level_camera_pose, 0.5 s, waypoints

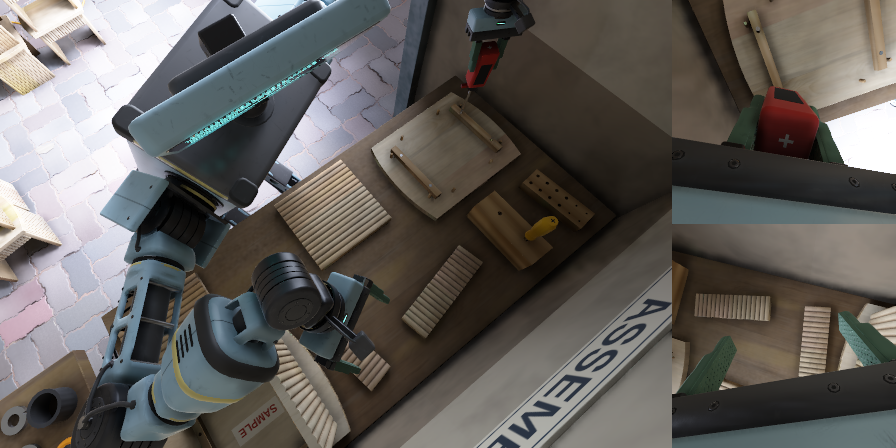R 16 585 19, 49 85 -20, -43 3 -90, 110. L 314 656 633, 3 97 -23, -100 1 -9, 42. Base. Camera 880, -6 94 33, 100 6 0
R504646255549585480457503410110 L579664408503597477400501491042 B500500500

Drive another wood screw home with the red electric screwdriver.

L578666408502597478400500491032
